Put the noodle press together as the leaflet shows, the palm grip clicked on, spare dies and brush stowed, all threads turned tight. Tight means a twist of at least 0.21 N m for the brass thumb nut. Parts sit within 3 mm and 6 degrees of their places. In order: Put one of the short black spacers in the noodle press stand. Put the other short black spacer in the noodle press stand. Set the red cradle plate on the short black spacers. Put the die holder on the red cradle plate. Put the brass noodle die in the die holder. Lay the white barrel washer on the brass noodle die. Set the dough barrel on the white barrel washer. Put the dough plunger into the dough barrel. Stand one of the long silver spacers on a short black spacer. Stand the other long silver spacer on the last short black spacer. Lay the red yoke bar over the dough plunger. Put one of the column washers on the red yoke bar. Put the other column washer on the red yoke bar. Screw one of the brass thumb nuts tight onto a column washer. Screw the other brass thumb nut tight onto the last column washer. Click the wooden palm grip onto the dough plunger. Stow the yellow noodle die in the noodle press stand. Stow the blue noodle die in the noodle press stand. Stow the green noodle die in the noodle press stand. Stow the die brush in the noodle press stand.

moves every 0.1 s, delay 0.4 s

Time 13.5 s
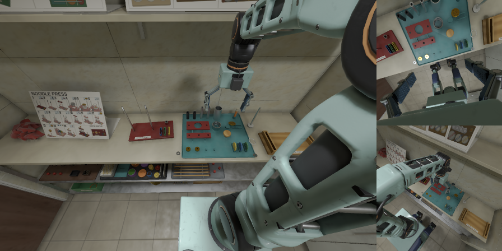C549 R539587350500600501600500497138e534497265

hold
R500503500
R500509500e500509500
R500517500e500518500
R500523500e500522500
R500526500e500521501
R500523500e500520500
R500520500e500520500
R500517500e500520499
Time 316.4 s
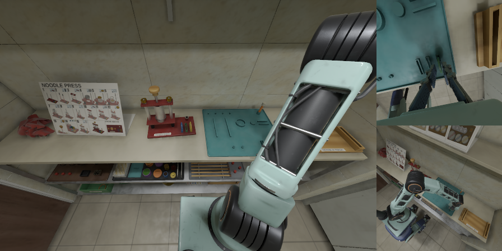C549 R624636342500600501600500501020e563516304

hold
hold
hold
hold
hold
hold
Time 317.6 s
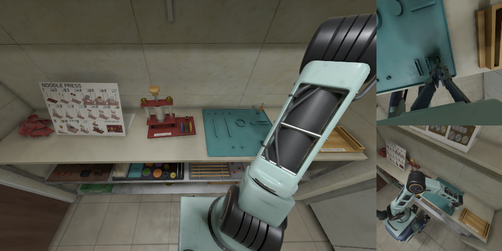C549 R624638342500600501600500501004e563516305

R461473509
R453481511
R449488512500499501500
R447494512
R447496512500499501500
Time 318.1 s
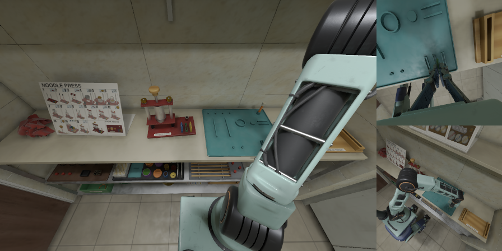C549 R614621345501600501600499502004e552507296

R447498513
R447499512499499500500
R447500512
R446500513500499501500
R447500513
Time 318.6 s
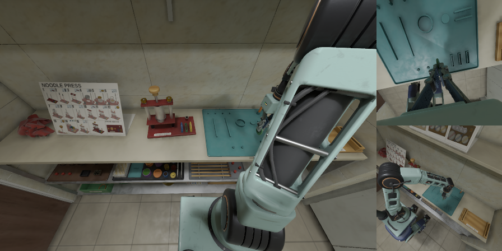C549 R586616352500600501600499504004e541502288

R446500513500499501500
R447500512
R448500512500499501500e484502504
R447501513
R447501513500498501500
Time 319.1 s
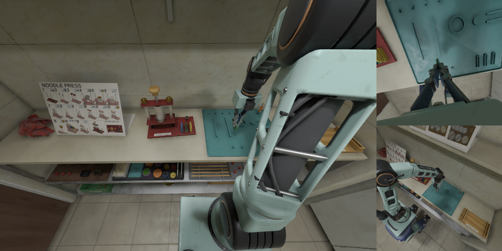C549 R559616358500600501600499505004e535501286

R447502513
R447503513501499500500
R447506512501499500500
R449509512
R459515510
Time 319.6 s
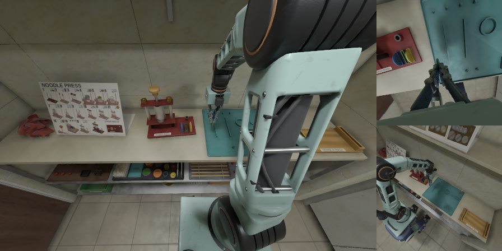C549 R527616366500600500600500508004e525503291

R471521507
R483522504
R493519502
R499511500500499501500
hold
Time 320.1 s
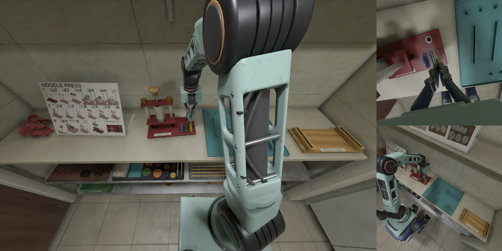C549 R501622373501600500600499508004e515509299

hold
hold
hold
R500502500
R500504501
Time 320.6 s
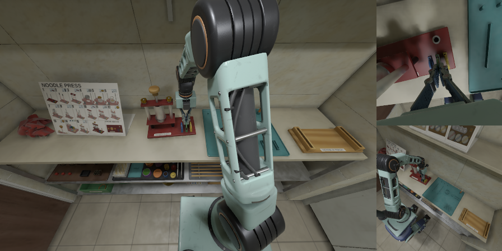C549 R498629374499600500600501509004e514511302

R500505501500501500500
R500505500
R500505500
R500505500
R500505500
R500505500
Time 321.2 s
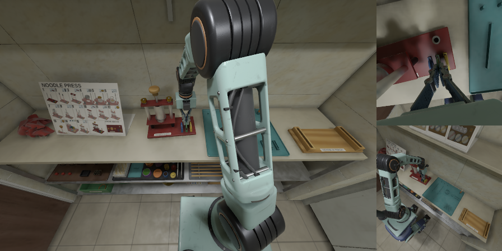C549 R498630374499600500600501508004e514511303

R500505500
R500504500
hold
R500501499
hold
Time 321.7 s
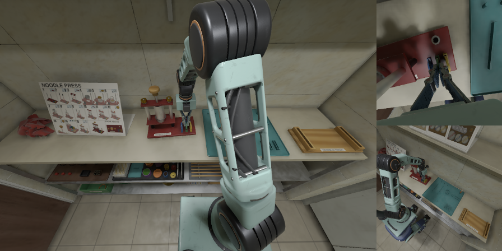C549 R498633374499600500600501508004e513512304

hold
hold
R500500500500500500510
R500500500500500500507
hold
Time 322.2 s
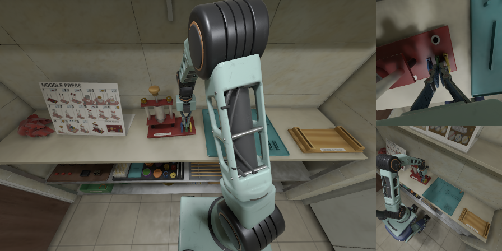C549 R498634374499600500600501508004e513512304

hold
R500498500
R500488500
R502478501501500500519
R512475502502499500500
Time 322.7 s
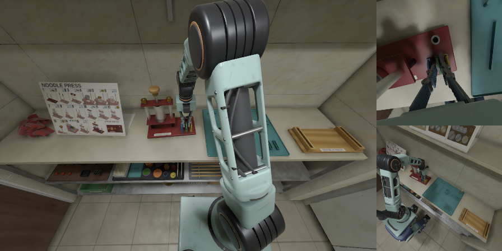C549 R498634374499600500600501508014e513512304

R525477504504497500500
R539486507506496501500
R549494508508496502500
R552499508508496502500
R553499508508496501500
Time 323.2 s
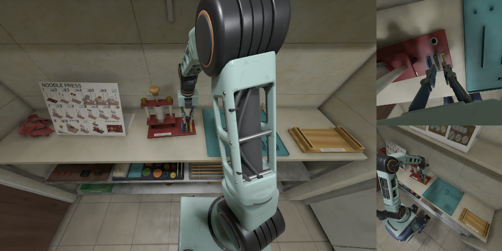C549 R501625374499600503600500510027e515509300

R552499508508496501500
R554499509508496501500
R553499508508496501500
R553499508509496502500
R553499508510495503500
